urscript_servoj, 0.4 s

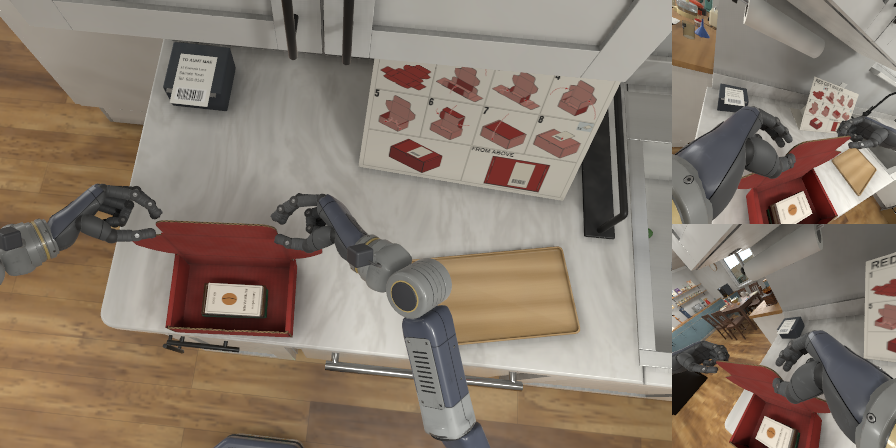R joints 40 76 -57 72 103 -58 34, 624 -90 1164, -12 87 -47, 99 13 0, 17, tips 15 31 124, 24 63 125, 7 63 125, -10 41 66, -22 39 60. L joints 46 73 -57 81 95 -57 44, 610 115 1165, -2 -88 -47, -100 2 0, 16, tips 15 -31 124, 23 -62 125, 7 -63 125, -10 -40 66, -21 -39 59. Torso joints 580. Base. Camera 381 -195 1990, 30 3 -95, 11 -99 1
servoj([0.6961, 1.3214, -0.9961, 1.2488, 1.8003, -1.0181, 0.5902]) # right
rq_move(209) # right
set_thumb([0.015, 0.031, 0.124]) # right
set_index([0.024, 0.063, 0.125]) # right
set_middle([0.007, 0.063, 0.125]) # right
set_ring([-0.010, 0.041, 0.066]) # right
set_little([-0.022, 0.039, 0.060]) # right
servoj([0.8051, 1.2716, -0.9884, 1.4148, 1.6656, -0.9882, 0.7615]) # left
rq_move(212) # left
set_thumb([0.015, -0.031, 0.124]) # left
set_index([0.023, -0.062, 0.125]) # left
set_middle([0.007, -0.063, 0.125]) # left
set_ring([-0.010, -0.040, 0.066]) # left
set_little([-0.021, -0.039, 0.059]) # left
set_torso([0.580])
set_base([0.000, 0.000, 0.0000])

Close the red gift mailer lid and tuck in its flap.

servoj([0.6574, 1.3258, -1.0161, 1.2847, 1.7528, -0.9704, 0.6644]) # right
rq_move(236) # right
set_thumb([0.015, 0.034, 0.124]) # right
set_index([0.024, 0.057, 0.125]) # right
set_middle([0.007, 0.054, 0.125]) # right
set_little([-0.021, 0.040, 0.059]) # right
servoj([0.7652, 1.2923, -1.0283, 1.4369, 1.6260, -0.9319, 0.8369]) # left
rq_move(247) # left
set_thumb([0.015, -0.038, 0.124]) # left
set_index([0.024, -0.054, 0.125]) # left
set_middle([0.007, -0.055, 0.125]) # left
set_ring([-0.010, -0.040, 0.067]) # left
set_base([0.000, 0.000, -0.0005])
